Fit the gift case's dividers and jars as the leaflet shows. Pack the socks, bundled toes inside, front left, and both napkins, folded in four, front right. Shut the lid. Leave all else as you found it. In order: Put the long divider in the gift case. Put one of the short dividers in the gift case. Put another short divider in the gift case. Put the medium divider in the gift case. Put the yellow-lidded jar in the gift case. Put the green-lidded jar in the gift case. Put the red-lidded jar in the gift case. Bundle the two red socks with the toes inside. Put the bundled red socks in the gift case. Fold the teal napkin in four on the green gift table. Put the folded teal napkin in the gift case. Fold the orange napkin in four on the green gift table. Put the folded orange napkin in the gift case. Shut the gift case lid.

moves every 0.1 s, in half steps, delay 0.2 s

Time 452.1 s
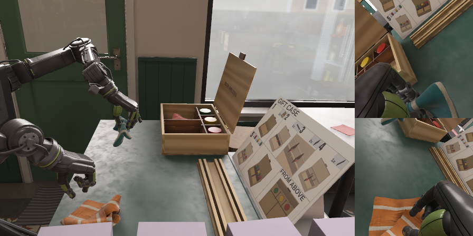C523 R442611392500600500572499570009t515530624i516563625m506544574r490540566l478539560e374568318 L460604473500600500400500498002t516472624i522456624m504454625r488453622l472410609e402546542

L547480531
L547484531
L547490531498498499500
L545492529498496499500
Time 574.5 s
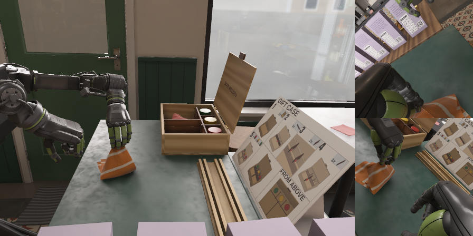C523 R434591400491598515587500549019t515523624i515571626m506544574r490541566l478539559e372553319 L452609448505598483475518595000t511458625i520455624m504449627r487452621l472451609e406583540

L496510524486500496500
L496512524485500497500
L496512524485502497500
L495514523486502496500
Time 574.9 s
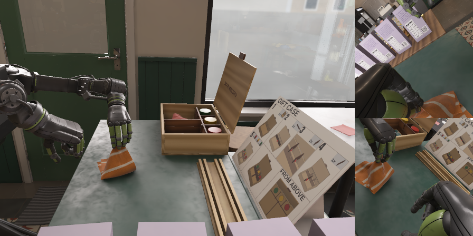C523 R434591400491598515587500549019t515523624i515571626m506544574r490541566l478539559e372554319 L452612453507596472476529593000t511458625i520455624m504449627r487452621l472451609e401589547

L497514522486500496500
L497516522486500496500
L497516519488500497500
L497516519488500497500
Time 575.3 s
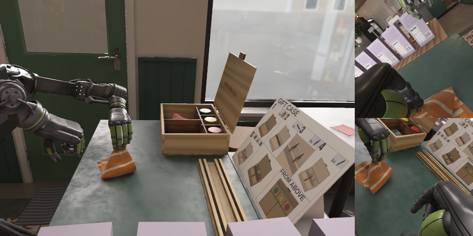C523 R434591400491598515587500549019t515523624i515571626m506544574r490541566l478539559e372554319 L451615458510592461477540589000t511458625i520455624m504449627r487452621l472451609e395595552

L500516519489500498500
L498518518489500498500
L499518516491500496500
L497516515492500497500
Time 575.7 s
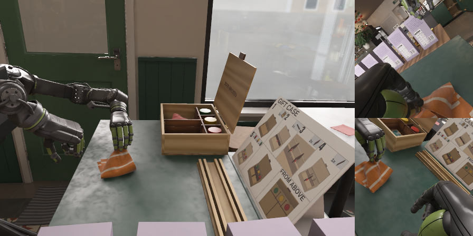C523 R434591400491598515587500549019t515523624i515571626m506544574r490541566l478539559e372554319 L451619461512588453478548585000t511458625i520455624m504449627r487452621l472451609e389600554

L497516512494500498500
L499510509496500499500
L499506504
L499502502498500499500
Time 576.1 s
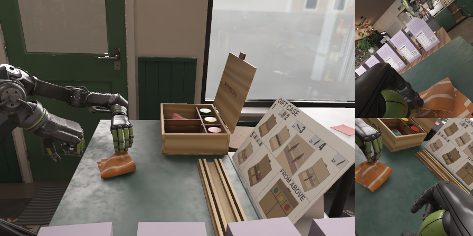C523 R434591400491598515587500549019t515523624i515571626m506544574r490541566l478539559e372554319 L451623464513585449479553582000t511458625i520455624m504449627r487452621l472451609e385605555

L497500501
hold
hold
L497494501501500503500
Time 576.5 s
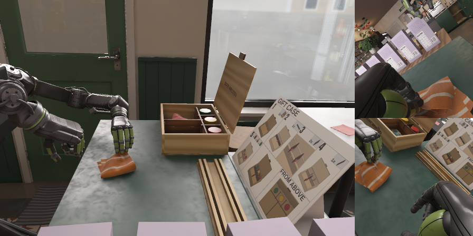C523 R434591400491598515587500549019t515523624i515571626m506544574r490541566l478539559e372553319 L452624464513584448479554581000t511458625i520455624m504449627r487452621l472451609e384606555

L497492501499500504500
L498488499497500508500
L498484496498500511500
L498482496497500512500
L495482497496500514500
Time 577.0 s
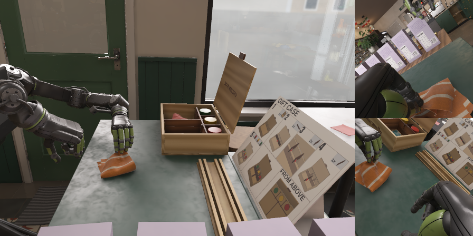C523 R434591400491598515587500549019t515523624i515571626m506544574r490541566l478539559e372553319 L451622464510584447477554581000t511458625i520455624m504449627r487452621l472451609e385605555

L495484497495500516500
L495486497495500516500e508490498
L495488497494500517500
L495488497494498517500
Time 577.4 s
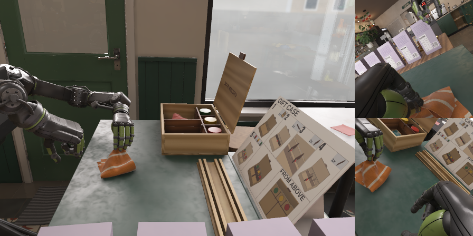C523 R434591400491598515587500549019t515523624i515571626m506544574r490541566l478539559e372553319 L451619463501583445471553580000t511458625i520455624m504449627r487452621l472451609e387604554

L494490498492498516500
L494490498490498515500
L492494497492500516500
L492494497493500514500
